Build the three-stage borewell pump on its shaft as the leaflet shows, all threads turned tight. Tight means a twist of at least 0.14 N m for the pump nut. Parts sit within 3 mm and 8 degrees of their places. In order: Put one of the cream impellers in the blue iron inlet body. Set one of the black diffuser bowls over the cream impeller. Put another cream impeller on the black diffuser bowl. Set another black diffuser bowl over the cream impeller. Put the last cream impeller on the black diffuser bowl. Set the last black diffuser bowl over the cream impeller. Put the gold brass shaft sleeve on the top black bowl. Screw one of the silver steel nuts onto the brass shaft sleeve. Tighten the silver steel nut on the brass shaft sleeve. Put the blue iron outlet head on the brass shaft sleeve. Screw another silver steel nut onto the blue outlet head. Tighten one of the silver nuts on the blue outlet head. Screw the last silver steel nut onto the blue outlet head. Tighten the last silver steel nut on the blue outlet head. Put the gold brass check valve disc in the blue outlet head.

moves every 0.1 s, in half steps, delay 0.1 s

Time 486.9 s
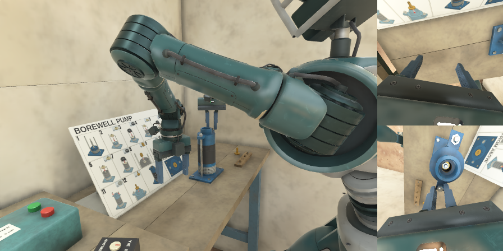C513 R523561482500600500401500484019e591509511 L487584418500600500582500558081e481492353

R500500500500390498500
R500500500500390498500
R498500500500390498500e498500500
R500500500500392498500
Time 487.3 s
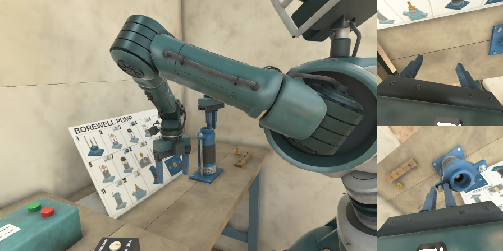C513 R523561482500600500442500418019e591511511 L487584418500600500582500558081e481492353

R500500500500392498500
R500500500500392498500
R500500500500390498500
R500500500500390498500
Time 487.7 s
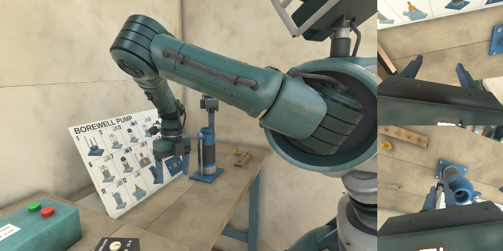C513 R523561482500600500507500400019e591512511 L487584418500600500582500558081e481492353

R500500500500392498500e500500500
R500500500500392498500
R500500500500392498500
R500502500501390496500
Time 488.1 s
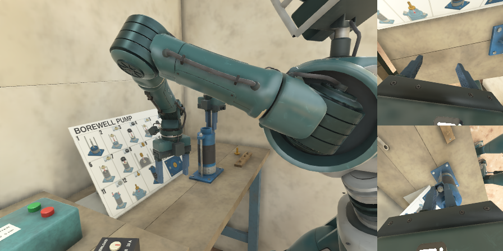C513 R523561482500600500576500435019e591512511 L487584418500600500582500558081e481492353

R500500500501390496500
R500500500500392498500
R500500500500392498500e502500500
R500500500500392498500
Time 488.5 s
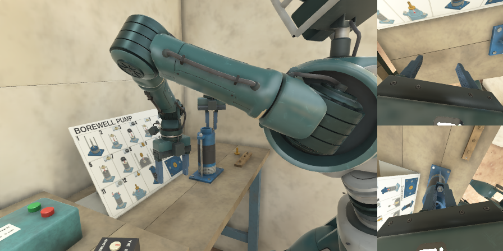C513 R523561482500600500600500508019e590514511 L487584418500600500582500558081e481492353

R500500500500390498500
R500500500499390496500
R500500500501392496500
R498500500500398498500
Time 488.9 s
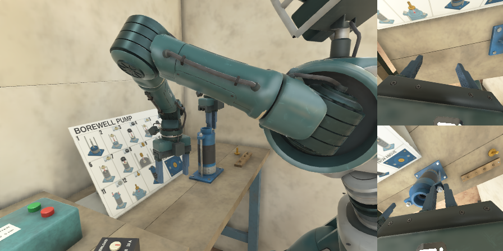C513 R523561482500600500557500582019e590515511 L487584418500600500582500558081e481492353

R500500500500434500500
hold
hold
R500500500500500498481
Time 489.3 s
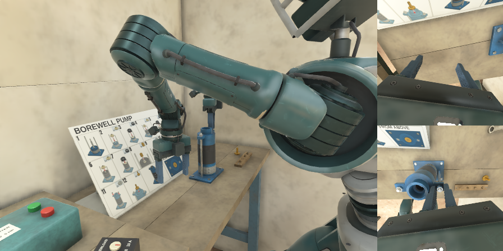C513 R523561482500600500530500595019e590516511 L487584418500600500582500558081e481492353

hold
hold
hold
R500500500500508500500e502494500
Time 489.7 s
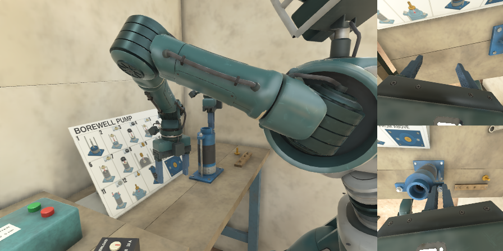C513 R523561482500600500530500595012e590516511 L487584418500600500582500558081e481492353

R500500500500546502500e506490501
R500500500500586502500
R500500500500606502500
R500500500502610502500
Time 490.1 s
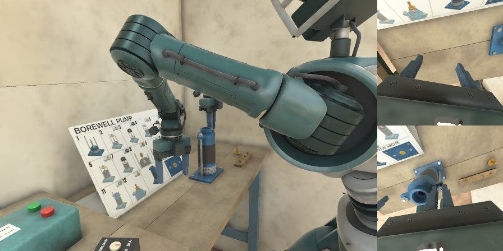C513 R523561482500600500573500568012e590514511 L487584418500600500582500558081e481492353

R500500500502612502500
R500500500501612504500
R500500500499612504500e506492501
R500500500499612504500
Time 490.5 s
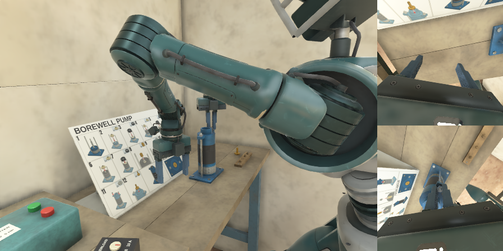C513 R523561482500600500600500494012e590514511 L487584418500600500582500558081e481492353

R500500500500612502500
R500500502502610502500
R500500502501610504500e506494501
R500500502501612504500
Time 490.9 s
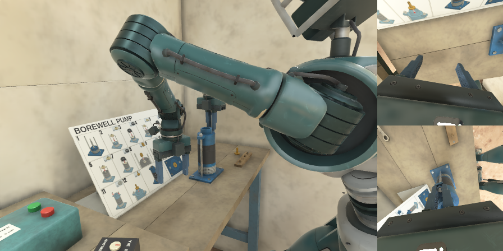C513 R523561482501600500565499424012e590513511 L487584418500600500582500558081e481492353

R500500502501612504500
R500500502502612502500e500488498
R500500502502612502500
R500500502502612502500
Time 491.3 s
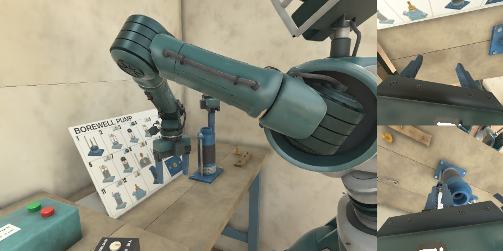C513 R523561482501600499490499401012e591511511 L487585418500600500582500558081e481492353

R500500502501612504500
R500500502503612505500
R500500502503612503500
R500500502502610502500e498490498
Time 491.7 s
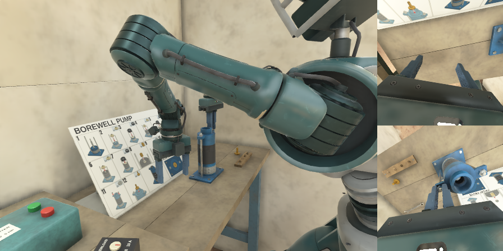C513 R523561482500600500421500439012e591510511 L487584418500600500582500558081e481492353

R500500502502610502500
R500500502502612502500
R500500502502612502500
R500500502501612504500e502488498
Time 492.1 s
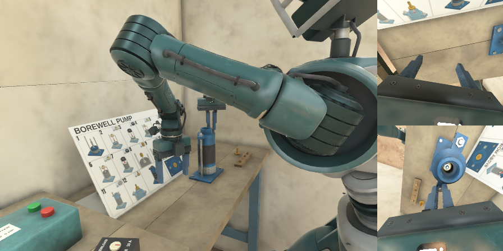C513 R523561482501600500401501514012e591509511 L487584418500600500582500558081e481492353

R500500502501612504500
R502500502501604504500
R502500502500566502500
R502500502500526500500
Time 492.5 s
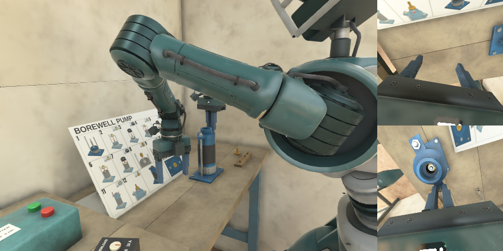C513 R523561482500600500430500572012e591508510 L487584418500600500582500558081e481492353

hold
hold
R502500502500500500510
R502500502502500500507
hold
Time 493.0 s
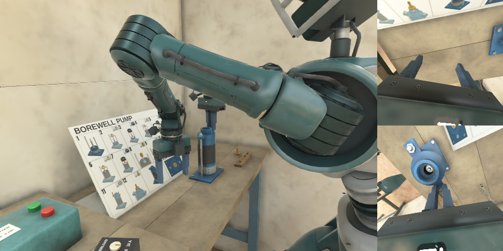C513 R523561482500600500434500576012e591507510 L487584418500600500582500558081e481492353

hold
hold
hold
R500500500500492500500
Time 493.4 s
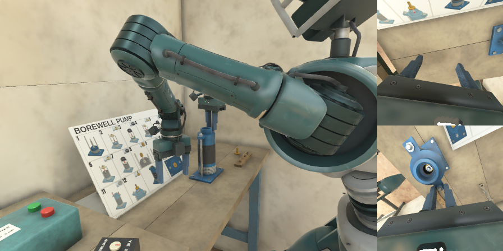C513 R523561482500600500434500575019e591507510 L487584418500600500582500558081e481492353

R500500500498454500500
R500500500498414498500
R498500500500394498500
R498500500500390498500e498502500
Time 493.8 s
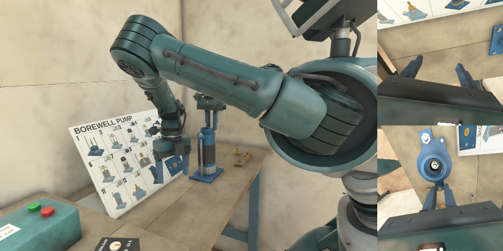C513 R523561482500600500410500543019e592508511 L487584418500600500582500558081e481492353

R500500498500388498500
R500500500500388498500
R500500500500388498500
R500500500501390496500
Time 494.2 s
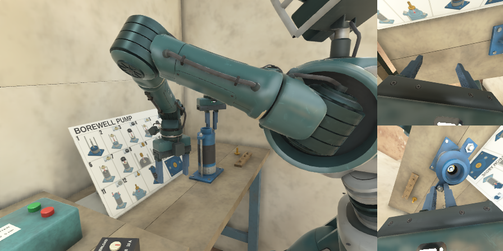C513 R523561482500600500407500464019e591510511 L487584418500600500582500558081e481492353

R500500500501390496500
R500500500500388498500e500500500
R500500500500388498500
R500500500500390498500
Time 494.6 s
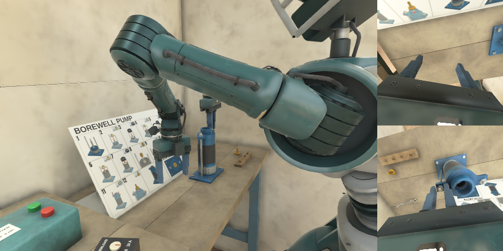C513 R523561482500600500461500408019e591511511 L487584418500600500582500558081e481492353

R500502500498390498500
R500500500498388498500
R500500500500388498500
R500500500500388498500e500500500
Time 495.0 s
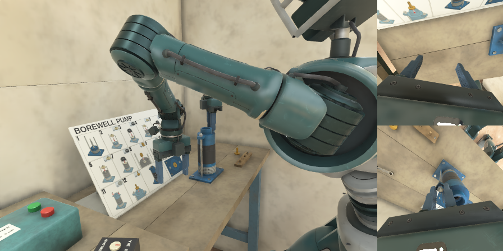C513 R523561482500600500539500408019e591512511 L487584418500600500582500558081e481492353

R500500500500390498500
R500498500500390498500
R500500500501390496500
R500500500501388496500
